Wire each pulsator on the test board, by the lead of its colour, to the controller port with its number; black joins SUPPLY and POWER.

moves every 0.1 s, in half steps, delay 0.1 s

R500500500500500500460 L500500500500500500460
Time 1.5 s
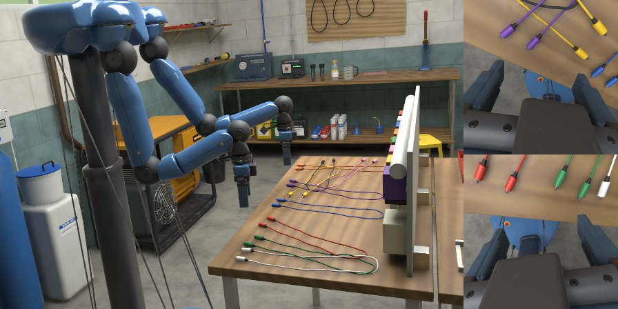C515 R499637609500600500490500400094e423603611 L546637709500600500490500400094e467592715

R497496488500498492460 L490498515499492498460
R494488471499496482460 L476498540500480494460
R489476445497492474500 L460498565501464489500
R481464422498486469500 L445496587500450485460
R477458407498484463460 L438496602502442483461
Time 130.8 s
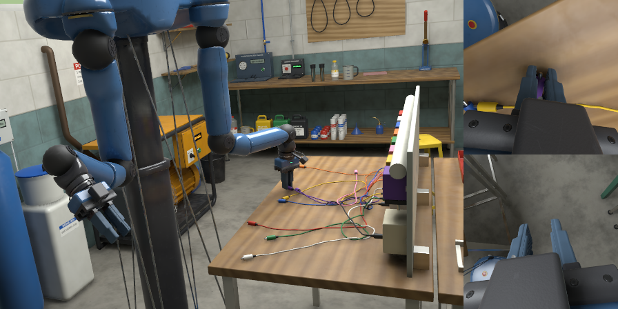C515 R426606494558573465449500414029e405594586 L542663703495600507583500556014e482594651

L473512493500480500510
L486510495500488500500
hold
hold
hold
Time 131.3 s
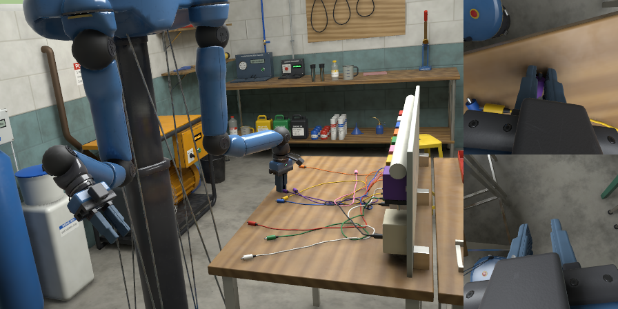C515 R426606493558573465449500414029e405594586 L537665701495600506573500568019e478594648

hold
L500496500501500502510
L506478492511500509500
L516462483522500521500
L524466473534500534500
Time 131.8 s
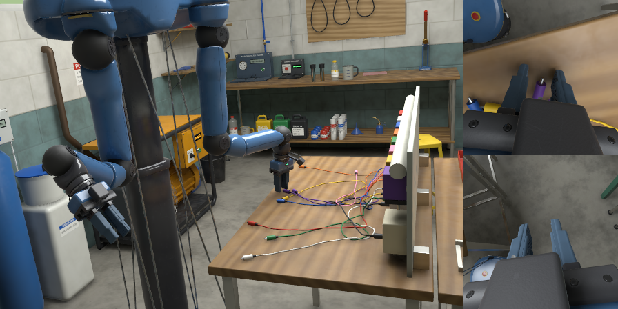C515 R426606494558573465449500414029e405594586 L537663701491599510573500568034e478594648

L532478466544500542500
L526488474536500532500
L511494489516500512500
hold
hold
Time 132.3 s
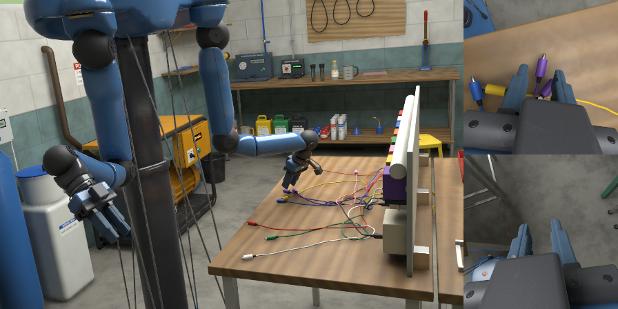C515 R426606493558573465449500414029e405594586 L543658694466586537574500568034e486594654

L498500501
hold
L502504499500502500485
L502514501501506502500
L499522504501508502500
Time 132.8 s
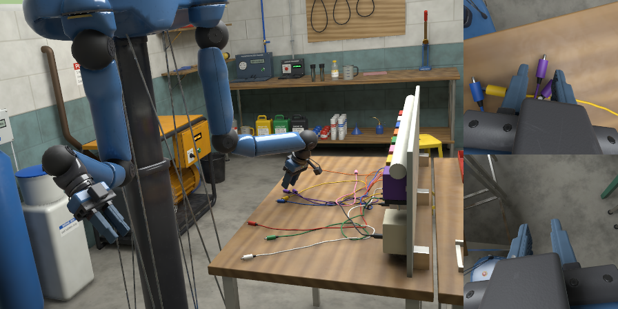C515 R426606494558573465449500414029e405594586 L543658694467587537574500567034e486594654

L499520504500508500500
L499512502
L498506501
hold
hold
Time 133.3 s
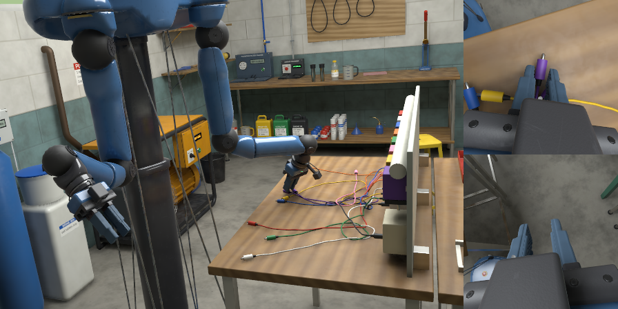C515 R426606493558573465449500414029e405594586 L543662695468586539577500564019e486594654

hold
hold
hold
hold
L499506502
